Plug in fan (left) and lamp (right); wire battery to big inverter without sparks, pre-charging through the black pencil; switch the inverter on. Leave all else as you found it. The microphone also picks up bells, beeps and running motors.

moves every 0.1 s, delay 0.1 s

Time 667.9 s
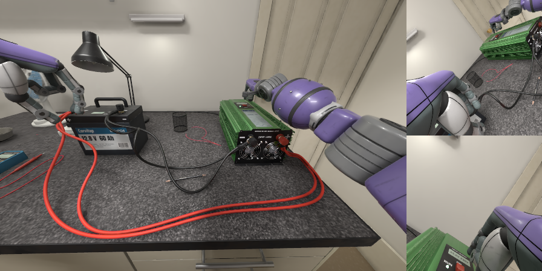C529 R551535419497575566497434575000t521544580i517547624m506544574r490540566e571528298 L434518314500598520460518410024t515472624i524434625m506433626r490460566e381520241 E500529

hold
hold
hold
R500496492e515496495 Lt500506500i500494501m500495500
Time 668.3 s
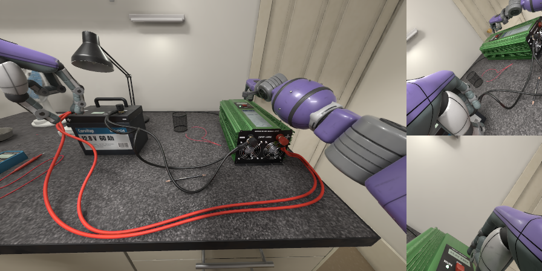C529 R551535419497575566497434575000t521544580i517547624m506544574r490540566e571528298 L434518314500598520460518410024t515472624i524434625m506433626r490460566e381520241 E500529

R501490481e530498490 Lt500511500i500489501m500489500
R502484470e539499484 Lt500516500i500484500m500485500
R501480463 Lt500517500i500483500m500483500
R501479460 Lt500518500i500483500m500483500
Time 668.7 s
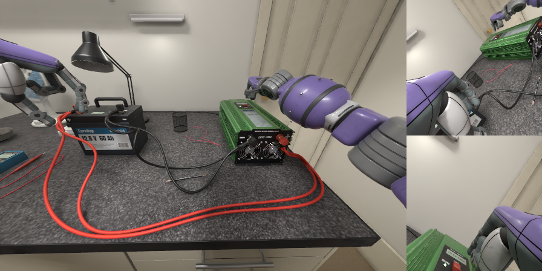C529 R552531412498575566497434575000t521544580i517547624m506544574r490540566e582528295 L434518314500598520460518410044t515483625i524423626m506423626r490460566e381520241 E500529

R500479460 Lt500518500i500483500m500483500
R500480463 Lt500517499i500486500m500483500
R501482467 Lt500512498i500490499m500487499
R501486474 Li500494498
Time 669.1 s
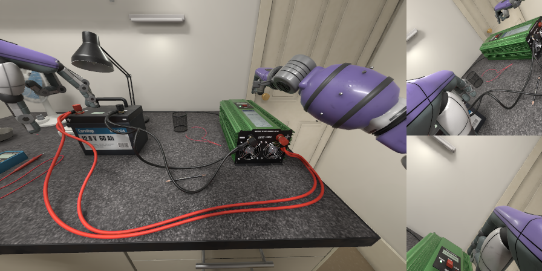C529 R552522396498575566497434575000t521544580i517547624m506544574r490540566e596527287 L434518314500598520460518410090t515506625i524401626m506401626r490460566e381520241 E500529

R500489480 Li500497499
R499494489e505494496
Li500499500
hold
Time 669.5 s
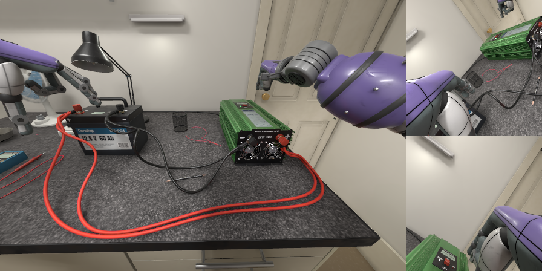C529 R553517387498575566497434575000t521544580i517547624m506544574r490540566e601524283 L434517314500598520460518410096t515512623i524394624m506393625r490460566e381520242 E500529

hold
R500500500
hold
hold
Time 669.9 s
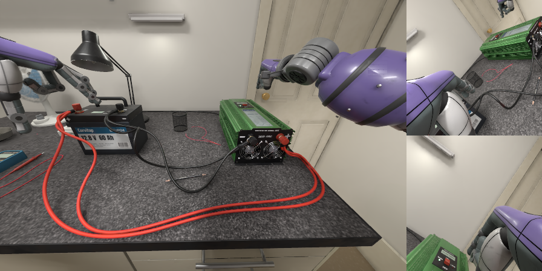C529 R553516387497575566497434575000t521544580i517547624m506544574r490540566e601524283 L434517314500598520460518410096t515512623i524394624m506393625r490460566e381520242 E500529

hold
Rt500500503i499504501m500500501
Rt499497520i499520504m499501513r500499506
Rt497479539i500536504m498516536r499503528
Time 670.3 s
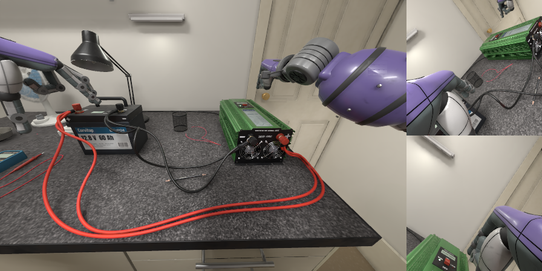C529 R553517387497575566497434575000t521544581i517548625m506544574r490540566e601524283 L434517314500598520460518410096t515512623i524394624m506393625r490460566e381520242 E500529

Rt495455539i502543501m498540547r497531552
Rt496452522i502536496m499554533r496559547
Rt498464504i504523496m500546514r499557524
Rt499483498i503512497m500526502r501532504
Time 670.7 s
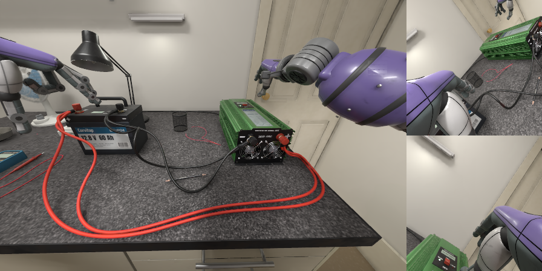C529 R553517387497575566497434575067t516505625i518594627m504580624r487568619e601524283 L434517314500598520460518410096t515512623i524394624m506393625r490460566e381520242 E500529

Rr501516498
hold
hold
hold
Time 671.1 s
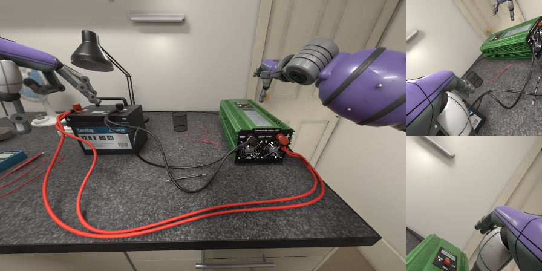C529 R553517387497575566497434575096t515488623i521606624m504606626r488605622e601524283 L434517314500598520460518410096t515512623i524394624m506393625r490460566e381520242 E500529

hold
hold
hold
hold
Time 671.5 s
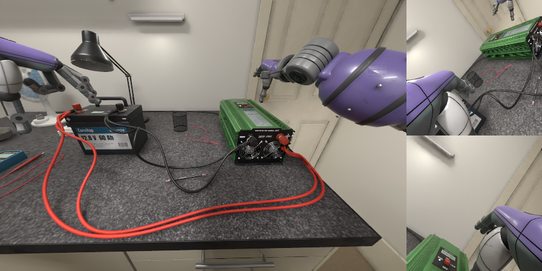C529 R553517387497575566497434575096t515488623i521606624m504606626r488607622e601524283 L434517314500598520460518410096t515512623i524394624m506393625r490460566e381520242 E500529

hold
hold
hold
hold
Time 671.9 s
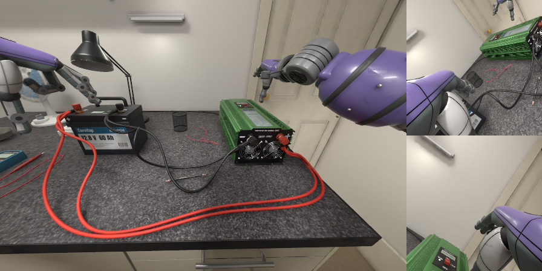C529 R553517387497575566497434575096t515488623i521606624m504606626r488607622e601524283 L434517314500598520460518410096t515512623i524394624m506393625r490460566e381520242 E500529

hold
hold
hold
hold
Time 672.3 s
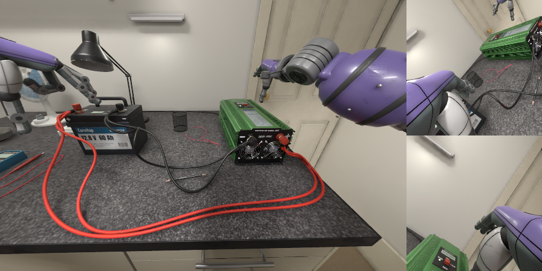C529 R553517387497575566497434575096t515488623i521606624m504606626r488607622e601524283 L434517314500598520460518410096t515512623i524394624m506393625r490460566e381520242 E500529

hold
hold
hold
hold
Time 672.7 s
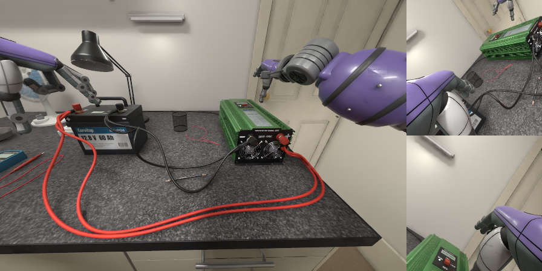C529 R553517387497575566497434575096t515488623i521606624m504606626r488607622e601524283 L434517314500598520460518410096t515512623i524394624m506393625r490460566e381520242 E500529

hold
hold
hold
hold
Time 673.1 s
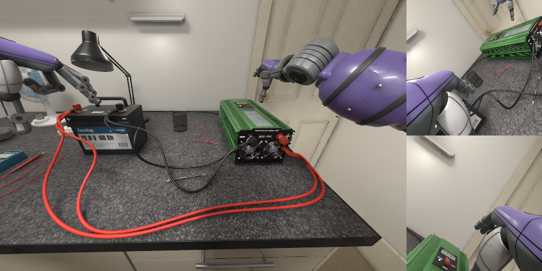C529 R553517387497575566497434575096t515488623i521606624m504606626r488607622e601524283 L434517314500598520460518410096t515512623i524394624m506393625r490460566e381520242 E500529

hold
hold
hold
hold
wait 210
done
